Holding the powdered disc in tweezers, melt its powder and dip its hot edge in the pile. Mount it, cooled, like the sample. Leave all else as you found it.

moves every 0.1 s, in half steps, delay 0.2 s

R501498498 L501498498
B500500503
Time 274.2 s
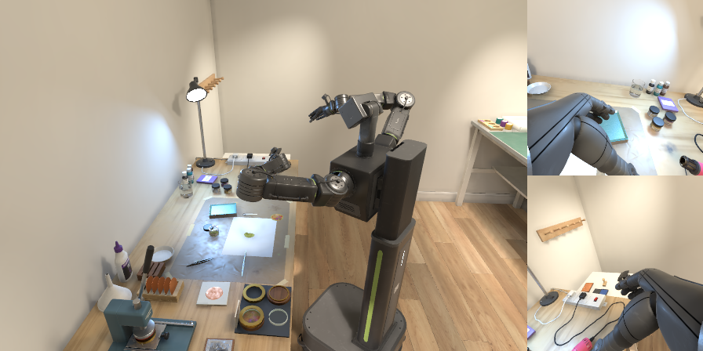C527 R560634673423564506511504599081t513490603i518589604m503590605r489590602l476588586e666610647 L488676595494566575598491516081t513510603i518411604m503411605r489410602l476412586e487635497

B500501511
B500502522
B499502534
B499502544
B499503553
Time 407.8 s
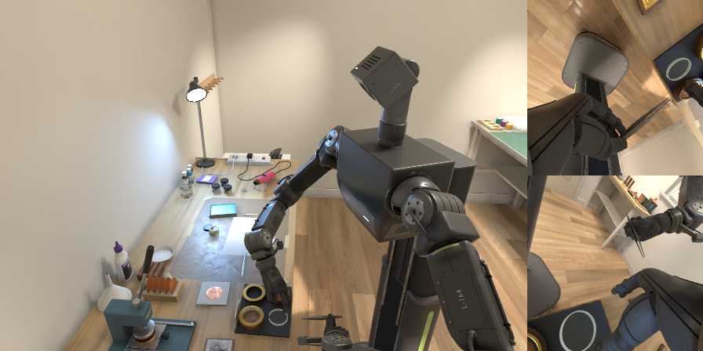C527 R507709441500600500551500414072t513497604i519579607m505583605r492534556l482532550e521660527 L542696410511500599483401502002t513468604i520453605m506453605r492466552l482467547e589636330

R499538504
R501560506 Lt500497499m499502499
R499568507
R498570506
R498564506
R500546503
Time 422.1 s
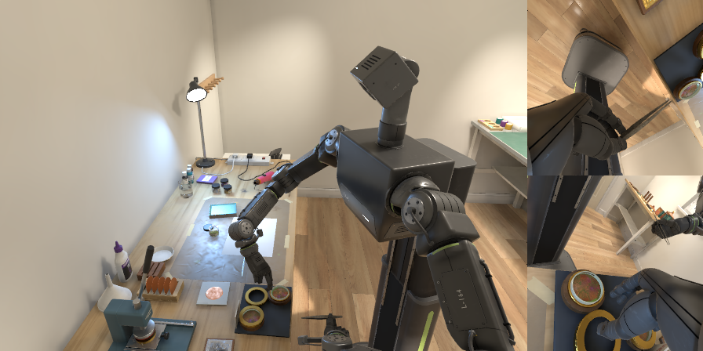C527 R500714466499600500568501427042t513517606i520574607m505569605r492535548l482535544e520651540 L542696410511500599483401502002t512468605i520453605m505453605r492466552l482467547e589636330

Rt500509499i500500499m500495500
Rt500507499i500496500m500495500
Ri500496500m500495500
Ri500496500m500495500
Rt500503500i500496500m500495500
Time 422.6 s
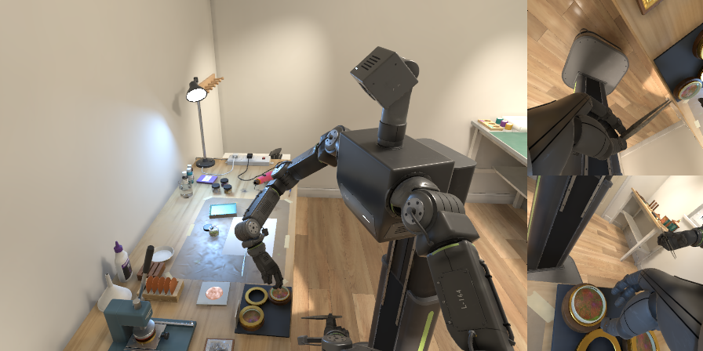C527 R501714466500600500570500428027t513529605i520576606m506561605r492534555l482533550e520650541 L542696410511500599483401502002t512468605i520453605m505453605r492466552l482467547e589636330

Rt500503500i500496500m500495500
Rt500503500i500496500m500495500
Rt500504500i500496500m500495500
Rt500504500i500495500m500495500
Ri500495500m500495500
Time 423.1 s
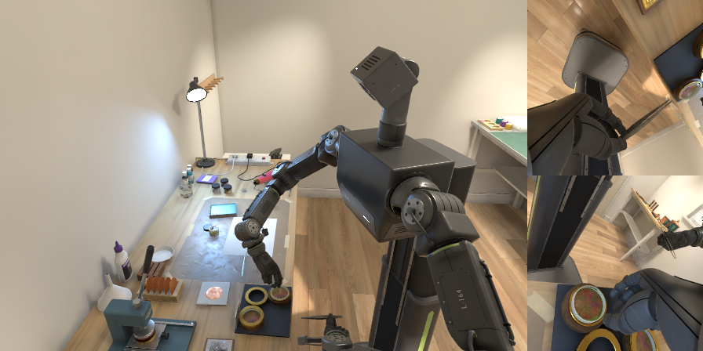C527 R501714466500600500569500428016t513533605i520570606m505554605r492534555l482533550e520650541 L542696410511500599483401502002t512468605i520453605m505453605r492466552l482467547e589636330

Rt500502500i500495500m500495500
Ri500495500m500495500
Ri500494500m500495500
Ri500494500m500495500
R500500500t500489500i500492500m500507500
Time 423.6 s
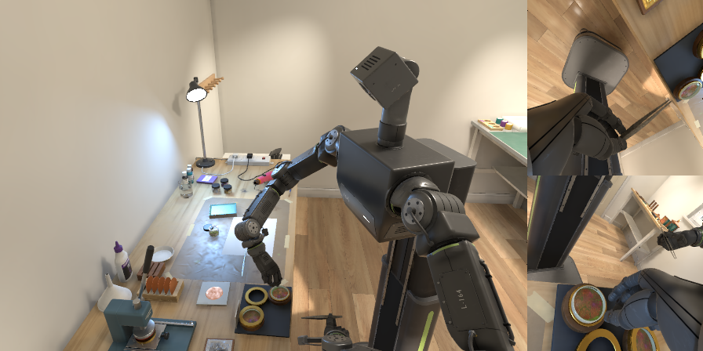C527 R501714466500600500569500428005t513537605i520562606m506546605r492534555l482533550e520650541 L542696410511500599483401502002t512468605i520453605m505453605r492466552l482467547e589636330

R496500499t500483500i500499500m500514500
R490502500500502500500t500479500i500507500m500519500
R484502498500504500500t500480500i500514500m500519500
R480502497500506500500t500481500i500517500m500518500
R478502495t500481500i500518500m500518500
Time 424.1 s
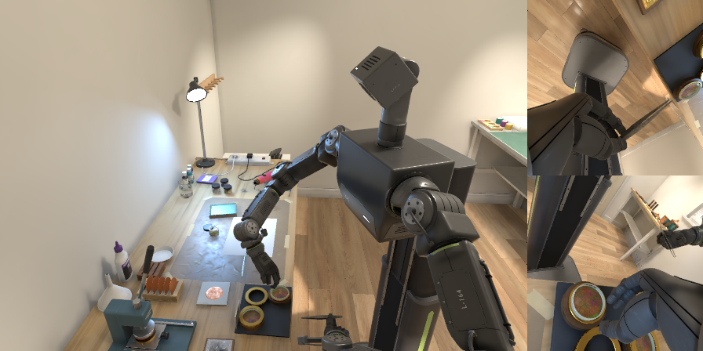C527 R500715466500600500569500427035t513516605i520564606m506563606r492534555l482533550e519650540 L542696410511500599483401502002t512468605i520453605m505453605r492466552l482467547e589636330

R477502497500504500500t500481499i500518500m500518500
R477502497500504500500t500485498m500515499
R477500497500504503500t500491498i500508498
R480502497500504503500i500504499
R480504497500504500500
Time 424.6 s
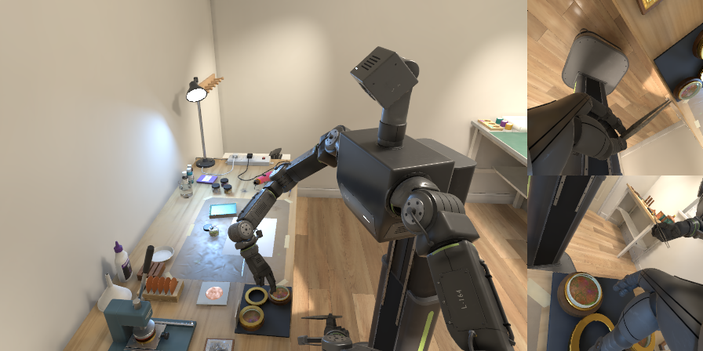C527 R494715465500600500566500425081t513490604i520587604m506589605r492534555l482533550e518650538 L542696410511500599483401502002t512468605i520453605m505453605r492466552l482467547e589636330

R480506497500506500500
R480506497500506500500
R482510496500506500500 Lm500503499
R486514499500506500500
R493514499
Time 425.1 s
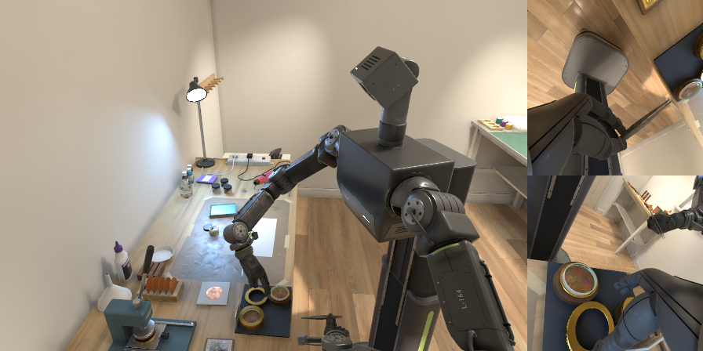C527 R489717464500600500563500422081t513490603i520589604m506589605r492534555l482533550e516651535 L542696410511500599483401502002t512468605i520453605m505453605r492466552l482467547e589636330

R497510500
hold
hold
R502500501
hold
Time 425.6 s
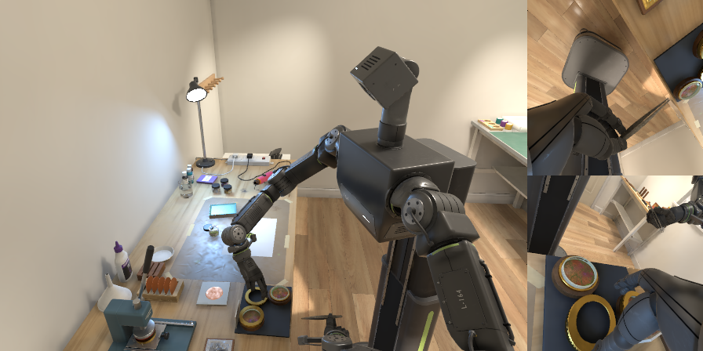C527 R488719464500600500562500421081t513490603i520589604m506589605r492534555l482533550e516652534 L542696410511500599483401502002t512468605i520453605m505454605r492466552l482467547e589636330

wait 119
R502504501
R502526501
R502548501
R502548501
R503532500
R503518502
R502514501
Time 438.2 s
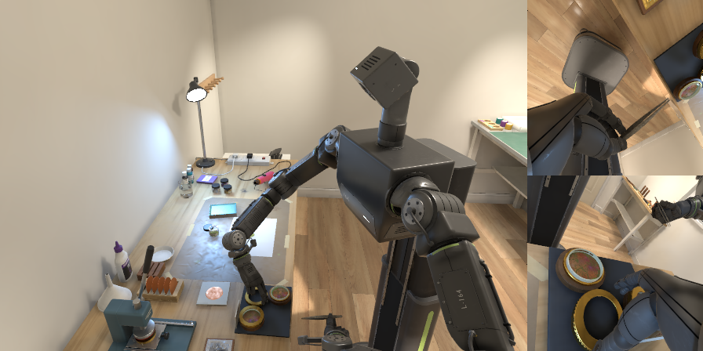C527 R488726464500600500562500421081t513490603i520589604m506589605r492534555l482533550e517655531 L542696410511500599483401502002t512468605i520453605m505454605r492466552l482467547e589636330

hold
hold
hold
hold
hold
Rt500508501i500493501m500495500
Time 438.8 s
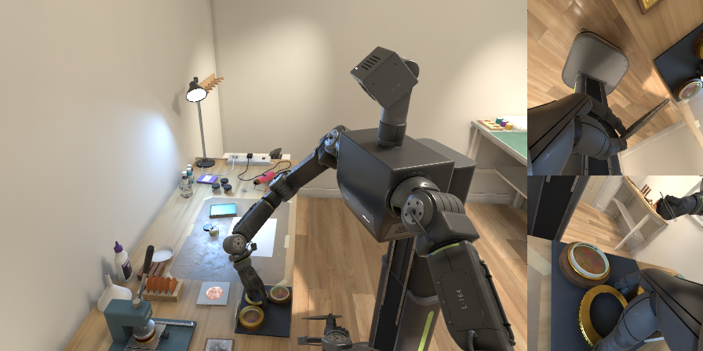C527 R488729464500600500562500421081t513490603i520589604m506589605r492534555l482533550e517655530 L542696410511500599483401502002t512468605i520453605m505454605r492466552l482467547e589636330

Rt500509501i500492501m500494500
Rt500508501i500493501
Rt500501500i500499500m500494500
Rt500503501i500497501m500499501
Rt500516502i499491502m500493501r500500499l501500499
Rt501530501i499486502m499488500r500500497l501500498
Rt502537498i499482501m499484499
Rl501500498
Rr500500498l501500498
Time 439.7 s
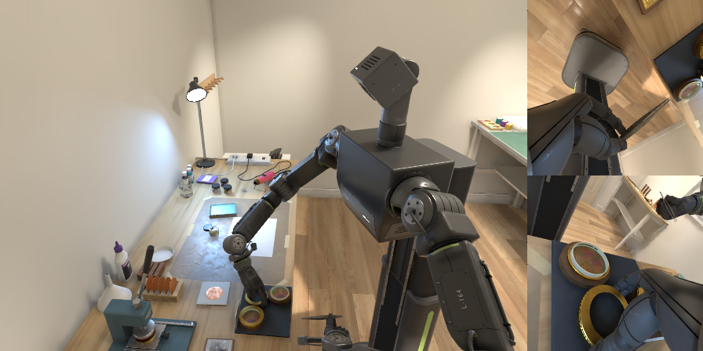C527 R488729464500600500562500421075t512496604i520583605m505582605r492534554l482533549e517655530 L542696410511500599483401502002t512468605i520453605m505454605r492466552l482467547e589636330

Ri498482501r500500498
Rr500500498l500500498
hold
Rr500500498l500500498
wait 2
R504482501m501485499r500501498l500501499
R509464502500496500500
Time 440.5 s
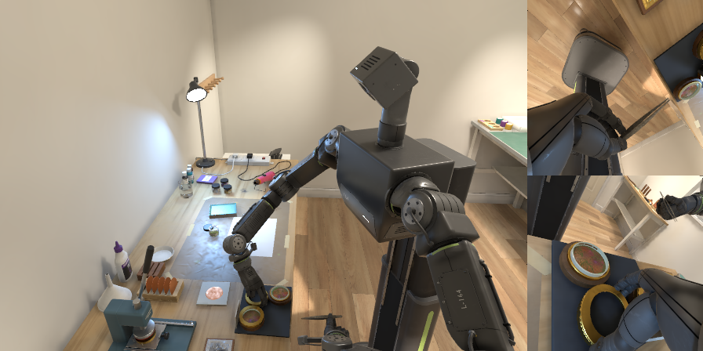C527 R488729464500600500562500421074t512497604i520583605m505583605r492533549l482533545e517655530 L542696410511500599483401502002t512468605i520453605m505454605r492466552l482467547e589636330

R519444502500492500500
R530436503500490500500
R548440504500488500500t502534498m500484499r499501499l500501499
R562452505500486500500
R573470507500484500500
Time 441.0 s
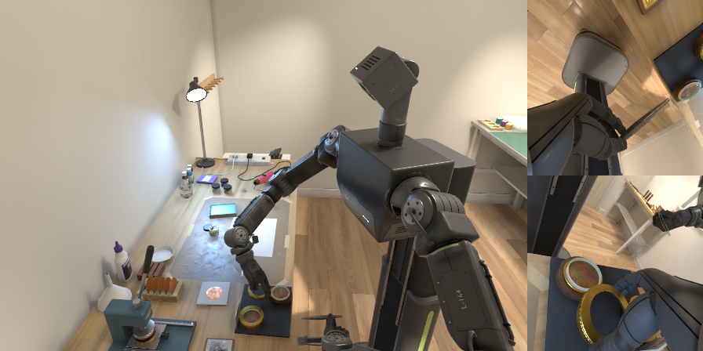C527 R493718464499600500566500425074t512497604i520583605m505583605r492535548l482534544e518652536 L542696410511500599483401502002t512468605i520453605m505454605r492466552l482467547e589636330

R576486507498482499500
R565502505500482497500
R548512504500484497500
R528512504
R513506503500496500500
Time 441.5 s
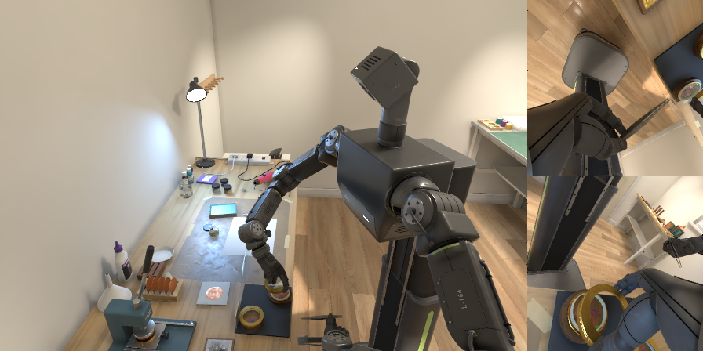C527 R507715465500600500575500434074t512497604i520583605m505583605r491535547l482535543e521651541 L542696410511500599483401502002t512468605i520453605m505454605r492466552l482467547e589636330

hold
hold
R500504500
R500512500
R500520500e496502492
R502524501
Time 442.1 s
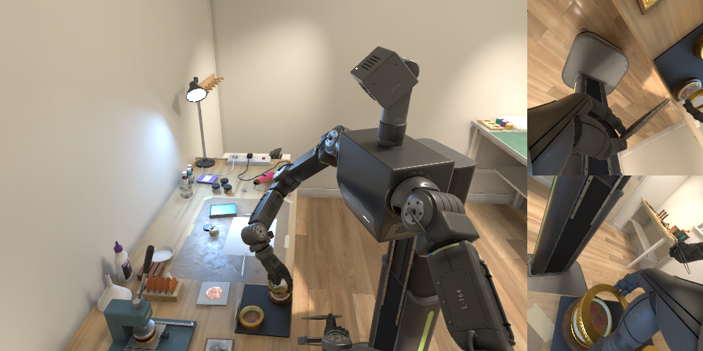C527 R509717465500600500576500435074t512497604i520583605m505583605r491535547l482535543e522652540 L542696410511500599483401502002t512468605i520453605m505454605r492466552l482467547e589636330

R502522501
R503518500
R503516500
R502516501t501534498i498481501r500501500
R502514501
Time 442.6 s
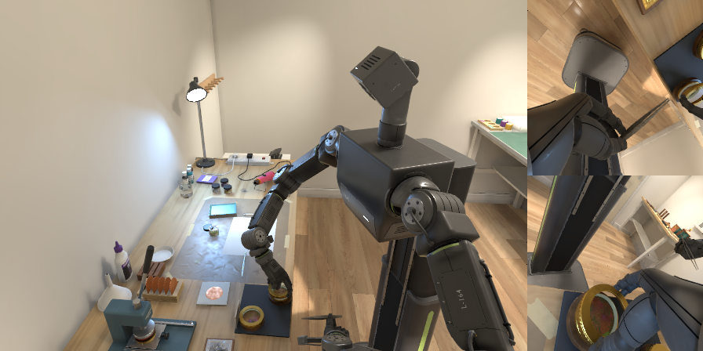C527 R509722465500600500576500435074t512497604i520583605m505583605r491535547l482535543e522653539 L542696410511500599483401502002t512468605i520453605m505454605r492466552l482467547e589636330

R502512501
R502508501
R500506500
hold
hold
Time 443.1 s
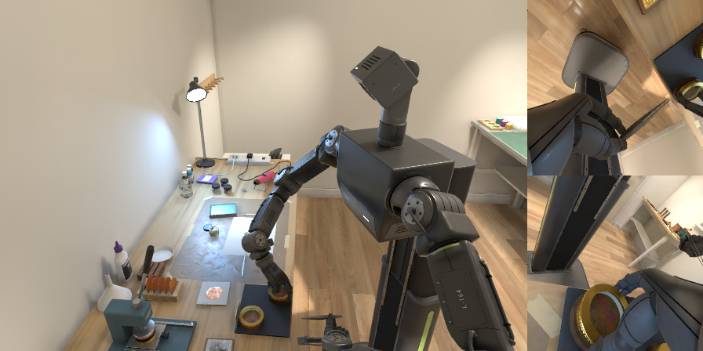C527 R509725465500600500576500435074t512497604i520583605m505583605r491536547l482535543e522654538 L542696410511500599483401502002t512468605i520453605m505454605r492466552l482467547e589636330

hold
R502502501t502543495i498476501m501480498
R502504501t502546494i498474501m501479498
R502508501
R502510501500502500500
R500510503500518500500
R500510503500538500500
